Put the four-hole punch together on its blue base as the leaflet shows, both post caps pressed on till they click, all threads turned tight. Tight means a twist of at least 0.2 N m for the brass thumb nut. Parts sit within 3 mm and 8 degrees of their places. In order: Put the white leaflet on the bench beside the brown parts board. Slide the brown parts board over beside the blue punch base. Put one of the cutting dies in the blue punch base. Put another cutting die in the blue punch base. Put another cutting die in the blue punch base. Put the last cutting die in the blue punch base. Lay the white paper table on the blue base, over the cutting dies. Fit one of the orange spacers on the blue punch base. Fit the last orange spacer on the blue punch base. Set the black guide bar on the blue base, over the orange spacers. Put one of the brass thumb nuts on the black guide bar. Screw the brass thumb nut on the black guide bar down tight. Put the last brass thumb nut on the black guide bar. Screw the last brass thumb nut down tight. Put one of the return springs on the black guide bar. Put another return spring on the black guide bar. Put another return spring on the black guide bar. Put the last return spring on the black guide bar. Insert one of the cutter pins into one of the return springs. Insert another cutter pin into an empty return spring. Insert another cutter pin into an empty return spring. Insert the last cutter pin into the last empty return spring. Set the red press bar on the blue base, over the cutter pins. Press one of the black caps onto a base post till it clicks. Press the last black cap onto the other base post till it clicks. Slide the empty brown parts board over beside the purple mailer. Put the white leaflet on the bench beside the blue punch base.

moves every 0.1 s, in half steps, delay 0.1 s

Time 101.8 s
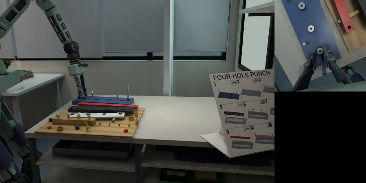C515 R418596622520598493463501407020e367452603

R500504500
R502506499
R502508499
R500508500
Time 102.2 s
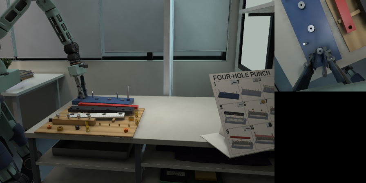C515 R418597622520598493463501407020e367453603

hold
hold
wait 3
R500500500500500500515
hold
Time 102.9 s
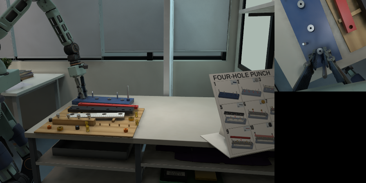C515 R418598622520598493463501407020e368453604

hold
hold
hold
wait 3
R499488498
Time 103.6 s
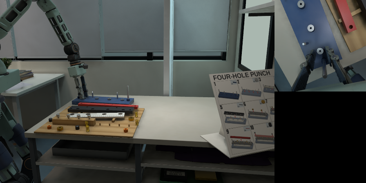C515 R418598622520598493463501407035e368453604

R502474495
R509464473501498502500
R516466447502494506500
R526470417503490507500
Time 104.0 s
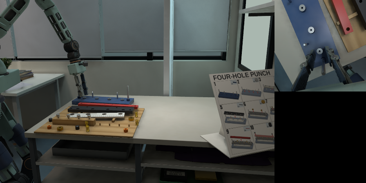C515 R419593620519598493464501407035e366450599

R531476398503486507534
R534482388503486507500
R536488387503486507500
R536494387504484509500
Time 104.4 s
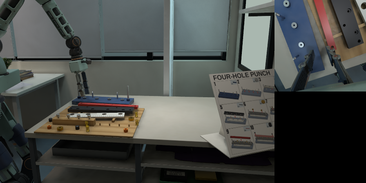C515 R425587599515599497472501404048e369447580

R535496386502484510500
R535498386501486508500
R535502386501486508500e516528414
R536506387501486508500e517536418
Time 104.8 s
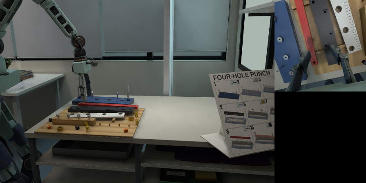C515 R434586574509600500484501401069e372450560

R534510394501486508500
R528514412500488506500
R523516427500490504500
R515518451499494503500
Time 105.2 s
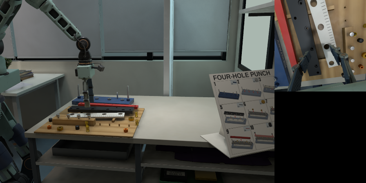C515 R440587554503600502493502400069e376458544

R508516476
R503510490498500501500
hold
hold
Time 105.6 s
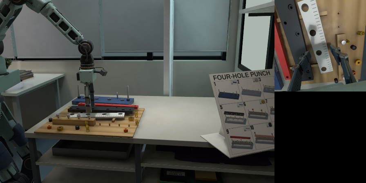C515 R443591545501600502497502400069e378463540

hold
hold
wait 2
R501506502
R503514503500498500500
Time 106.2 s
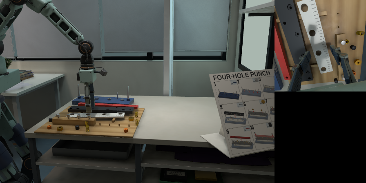C515 R443591545500600501496501400069e378463541

R503524501
R503528501
R501526502
R500522500
